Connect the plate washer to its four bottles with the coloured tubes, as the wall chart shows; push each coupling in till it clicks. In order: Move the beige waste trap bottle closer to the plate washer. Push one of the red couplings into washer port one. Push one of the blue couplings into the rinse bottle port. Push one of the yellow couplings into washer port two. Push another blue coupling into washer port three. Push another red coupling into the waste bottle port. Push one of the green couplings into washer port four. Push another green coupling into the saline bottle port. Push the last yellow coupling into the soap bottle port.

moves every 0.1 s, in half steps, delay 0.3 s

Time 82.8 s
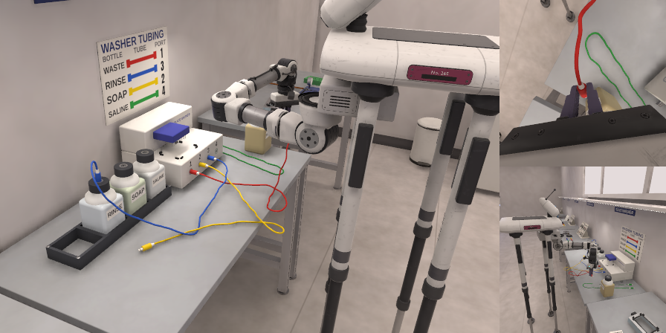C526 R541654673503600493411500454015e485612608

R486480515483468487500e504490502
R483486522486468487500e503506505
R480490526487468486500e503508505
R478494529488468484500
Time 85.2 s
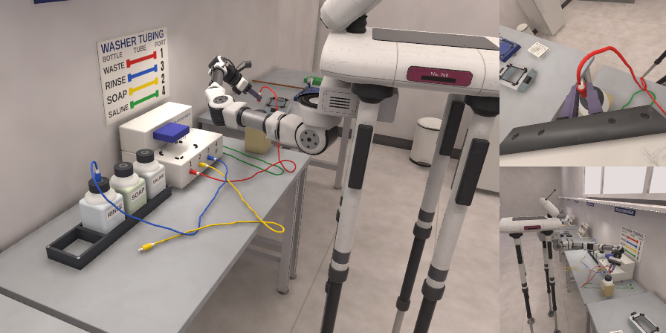C526 R515640708576560527534499406016e482622604

R497510506
hold
R500502500
R500502500500498500500
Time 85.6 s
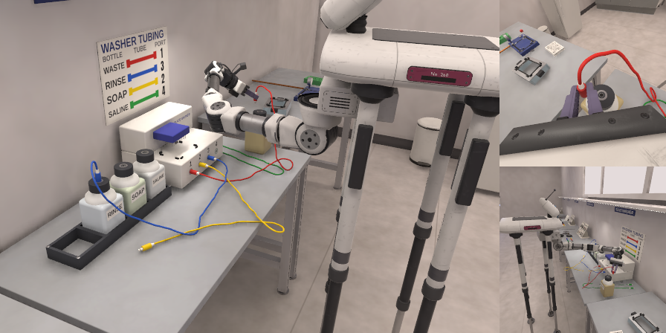C526 R512641711576554536544499410016e481626602

hold
R500500500
hold
hold
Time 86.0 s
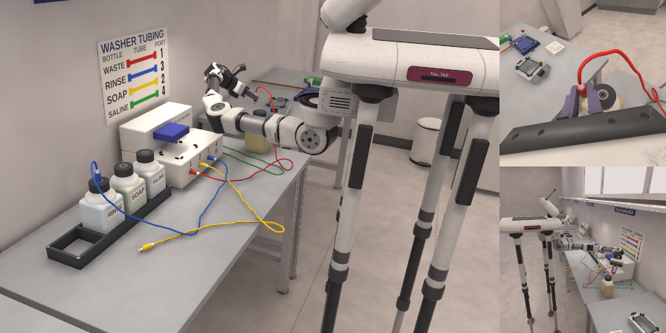C526 R512642712576554537544499410015e481626602

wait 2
R509502488
R517508474
R524512463
R526516462e478516459
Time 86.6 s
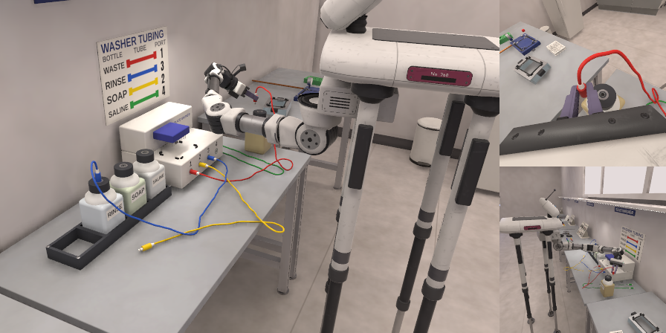C526 R513642711575554537544499410015e480626601

R519518473
R507518489
R502520499
R500520500
